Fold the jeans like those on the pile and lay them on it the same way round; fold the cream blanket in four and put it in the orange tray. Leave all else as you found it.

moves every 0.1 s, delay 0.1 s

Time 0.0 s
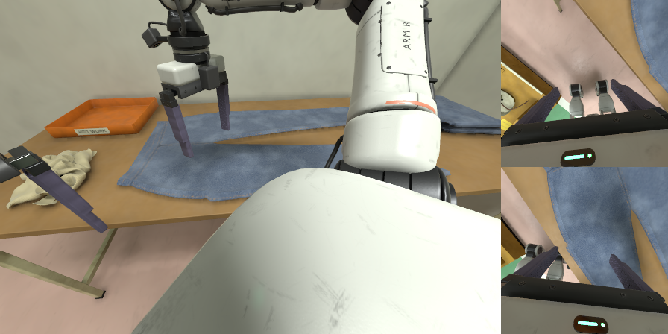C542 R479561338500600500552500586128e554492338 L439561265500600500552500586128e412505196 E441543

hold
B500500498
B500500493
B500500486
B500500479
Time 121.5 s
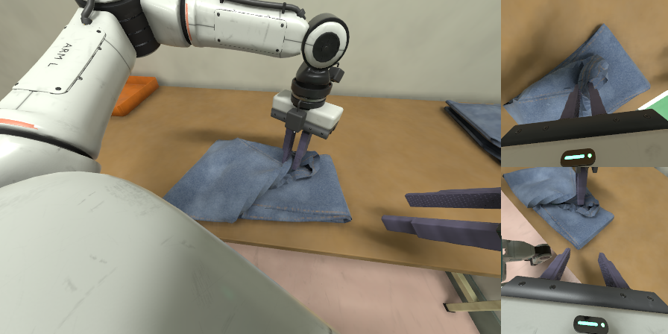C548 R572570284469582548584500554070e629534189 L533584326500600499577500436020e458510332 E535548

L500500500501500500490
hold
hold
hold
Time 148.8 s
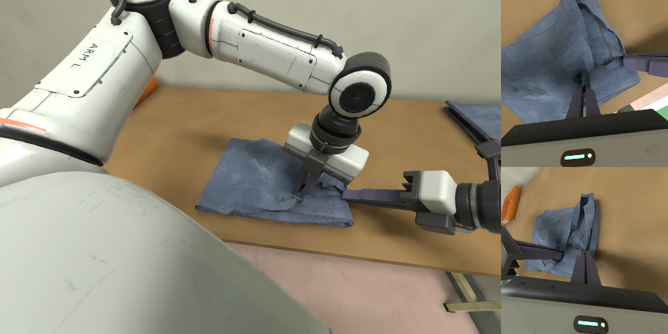C548 R563587303454571553578561487002e628543200 L536590307495600507579508440007e471509330 E535548

L499491500500500497500
L498486499501500496500
L498482499501500496490e488489498
L498480500501500496500
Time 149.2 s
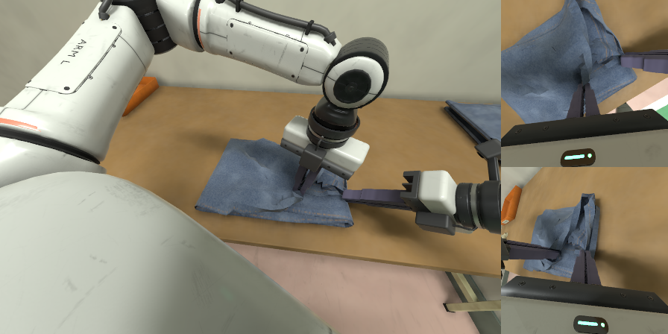C548 R563587303454571553578561487002e628543200 L535586307500600508580505440005e468508330 E535548

L497481500501500496500
L498483500502500496500
L498484500501500496500
L499487499501500497500
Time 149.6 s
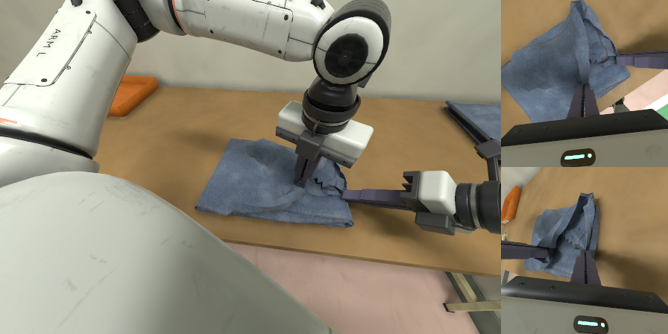C548 R563587303454571553578561487002e628543200 L534577307507599510580501440004e461503329 E535548

L499491500
L500495500
hold
hold
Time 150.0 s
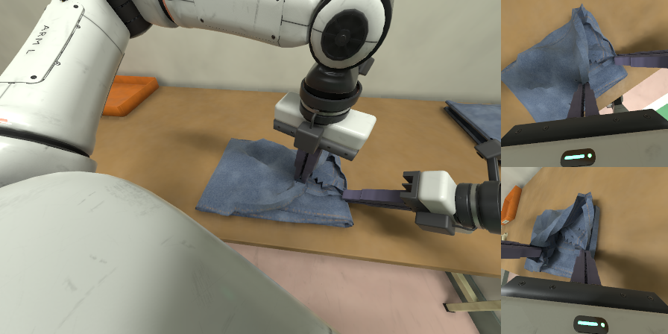C548 R563587303454571553578561486002e628543200 L534574307508599511580500440004e460503329 E535548

L498495499502500498500
L495489499505500496500
L492483499508500494500
L490480500509500493500
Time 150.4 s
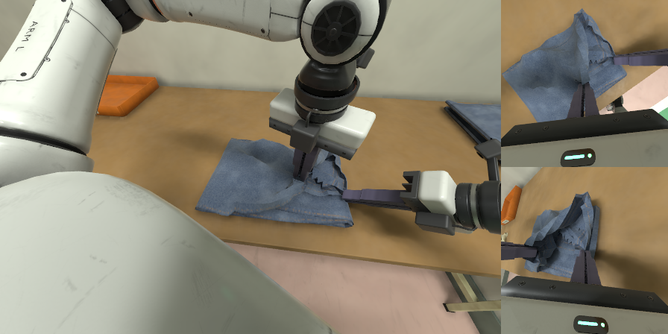C548 R563587303454571553578561487002e628543200 L532570306513597518580500440004e456500328 E535548

L488479500507500495500e480488493
L487479501504500497500e481491493
L488481502e483495496
L488484502e486497497
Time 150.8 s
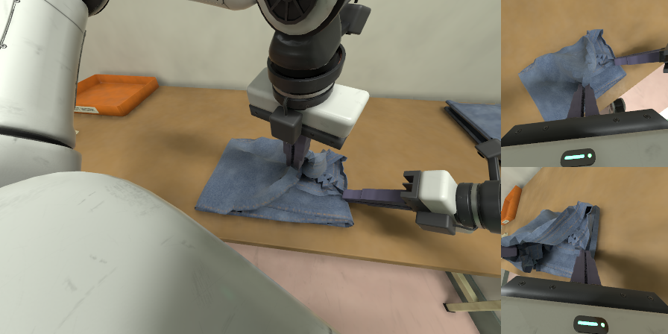C548 R563587303454571553578561487002e628543200 L527561307519595525580500440004e447496325 E535548

L491487501
L493491500
hold
L499498500
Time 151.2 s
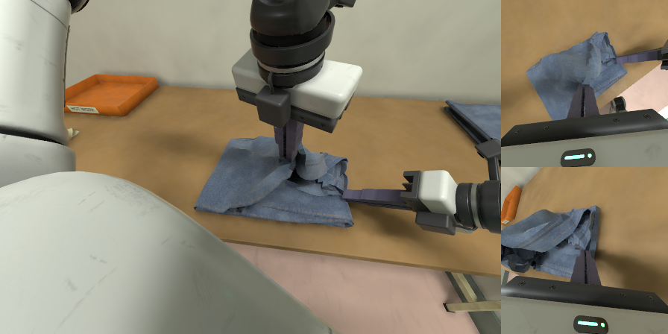C548 R563587303454571553578561486002e628543200 L524557307519595525580500440004e444495324 E535548

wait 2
L500500500
hold
R502500499
R504500498
R507500496
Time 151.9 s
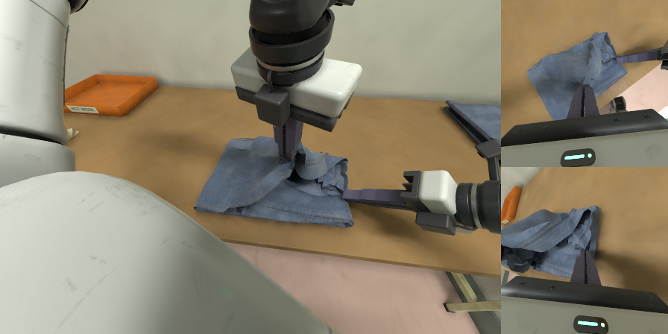C548 R563587303454571553578561487002e628543199 L524557307519595525580500440004e444495324 E535548

R509500495
R509500495
R509500496
R509500496
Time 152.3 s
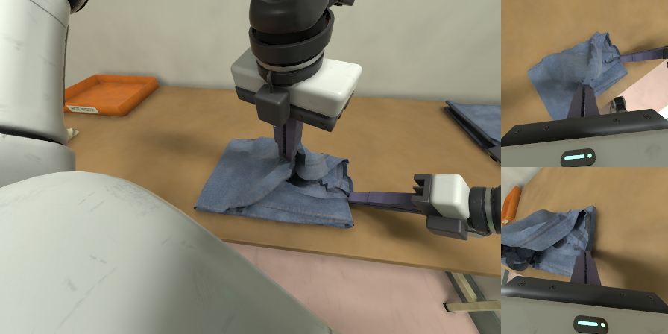C548 R567587301453571553578561487002e629544196 L524557307519595525580500440004e444495324 E535548

R509500495
R508500495
R508500496
R506500497
